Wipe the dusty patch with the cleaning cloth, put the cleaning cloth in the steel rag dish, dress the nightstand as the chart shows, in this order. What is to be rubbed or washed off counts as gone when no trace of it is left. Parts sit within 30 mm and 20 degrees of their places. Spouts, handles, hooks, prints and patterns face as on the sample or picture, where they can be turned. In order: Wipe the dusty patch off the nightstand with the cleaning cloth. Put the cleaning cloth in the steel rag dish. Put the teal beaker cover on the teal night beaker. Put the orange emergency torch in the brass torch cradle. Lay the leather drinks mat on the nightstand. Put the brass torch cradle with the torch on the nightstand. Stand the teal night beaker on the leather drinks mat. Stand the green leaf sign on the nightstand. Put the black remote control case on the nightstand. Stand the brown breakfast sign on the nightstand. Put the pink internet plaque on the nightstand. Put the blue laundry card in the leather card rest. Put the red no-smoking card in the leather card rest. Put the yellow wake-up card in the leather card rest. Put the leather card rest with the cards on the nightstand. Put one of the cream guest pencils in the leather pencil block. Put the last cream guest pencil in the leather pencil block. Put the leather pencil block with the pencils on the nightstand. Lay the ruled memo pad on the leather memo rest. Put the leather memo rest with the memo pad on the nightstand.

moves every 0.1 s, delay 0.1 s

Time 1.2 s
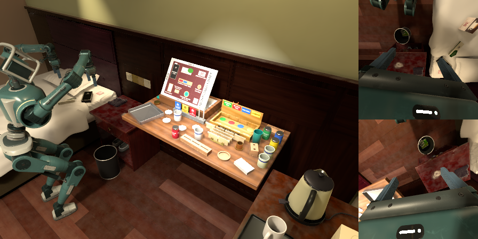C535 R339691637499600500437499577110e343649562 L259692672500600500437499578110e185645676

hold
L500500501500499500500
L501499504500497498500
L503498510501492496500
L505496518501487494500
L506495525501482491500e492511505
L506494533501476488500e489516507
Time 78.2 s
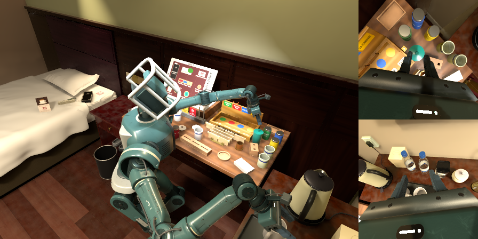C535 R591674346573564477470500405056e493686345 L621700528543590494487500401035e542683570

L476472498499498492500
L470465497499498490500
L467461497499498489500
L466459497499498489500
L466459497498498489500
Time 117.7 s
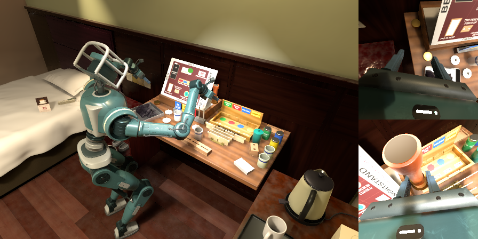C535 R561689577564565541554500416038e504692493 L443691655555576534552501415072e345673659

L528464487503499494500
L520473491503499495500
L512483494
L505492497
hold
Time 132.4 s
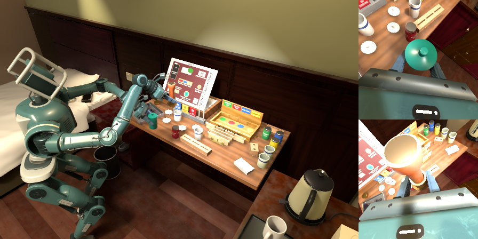C535 R492656517571564528536500407038e422671454 L461707538570570489485500401054e371675598

B498501502
B501504503
B501507506
B500511508
B499514511
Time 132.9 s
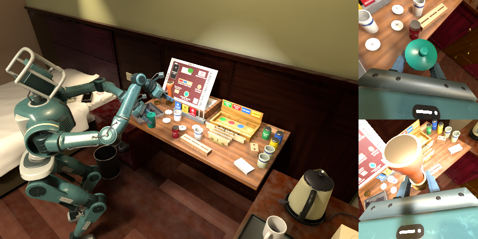C535 R491656523571564530538500408038e421671459 L459707544570571491487500401054e368675601

B499517514
B499520516
B499523518
B499526520
B499529523
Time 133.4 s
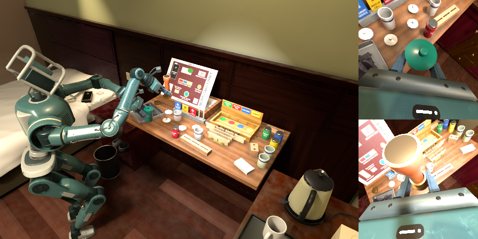C535 R484656546569564534544500410038e419671475 L451707565571570495494500400054e357675614

B498531525
B498533526
B498535528
B499536529
B499537530
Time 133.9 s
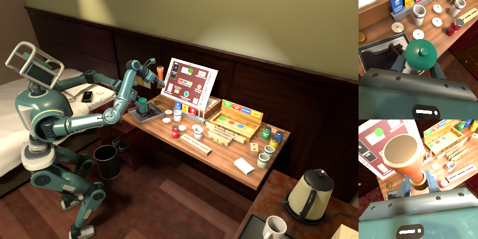C535 R472656576565564540552500415038e413671502 L438707592571570502503500400054e338675634

B498539531
B498540532
B498540532
B498540532
B498540532
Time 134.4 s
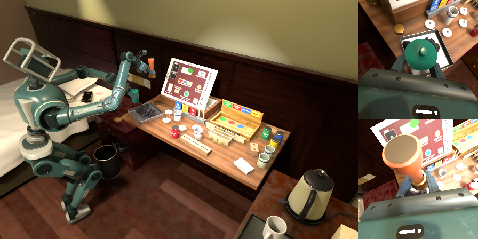C535 R454657613560564547562500421038e404671533 L417708625570571510515500401054e314675656

B498540532
B498539531
B499539530
B499537530
B498536529
